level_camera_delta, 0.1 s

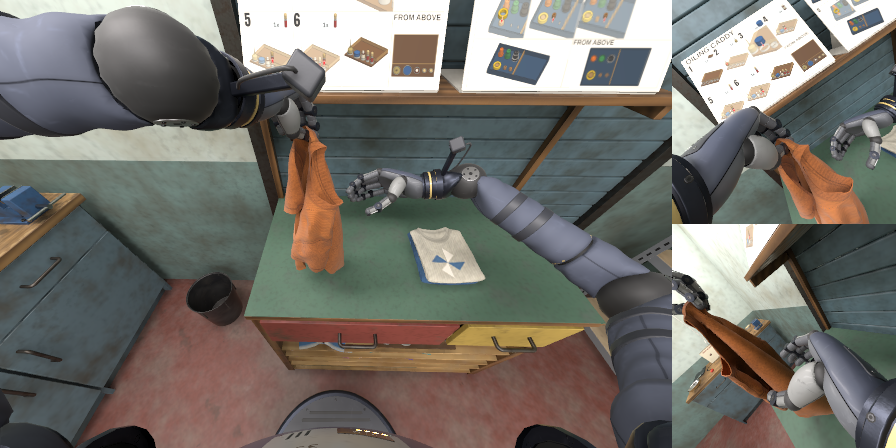R 55 327 378, -82 31 -49, -51 -1 86, 57, tips 15 11 125, 21 83 125, 4 83 125, -12 83 122, -27 86 109. L -48 175 358, 24 90 37, -19 42 -89, 0, tips 16 -52 119, 24 -58 126, 4 -57 125, -12 -51 122, -28 -53 109. Base. Head 0 47. Camera 1433, 0 73 68, 100 0 0

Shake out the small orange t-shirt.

R500500500500500500501t500500500i500500500m500500500r500500500l500500500 L500500500500500500500t504477485i495524489m501511495r500499500l500500500 B500500500
